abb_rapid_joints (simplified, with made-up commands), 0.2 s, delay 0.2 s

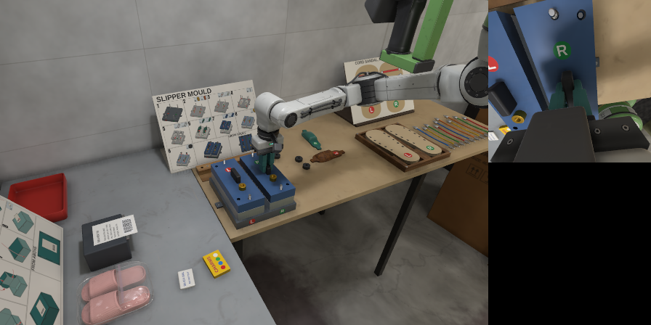R joints 4 66 -96 104 66 -90 98, 704 355 83, 0 0 -100, 5 -100 0, 16. Torso joints 487. Base. Camera -56 762 717, 75 -32 -58, -39 -92 1
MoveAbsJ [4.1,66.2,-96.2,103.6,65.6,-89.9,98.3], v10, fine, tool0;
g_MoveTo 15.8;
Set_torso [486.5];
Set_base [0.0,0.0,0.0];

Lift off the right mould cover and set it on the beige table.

MoveAbsJ [4.2,70.1,-91.9,107.5,70.6,-94.2,100.2], v200, fine, tool0;
g_MoveTo 7.8;
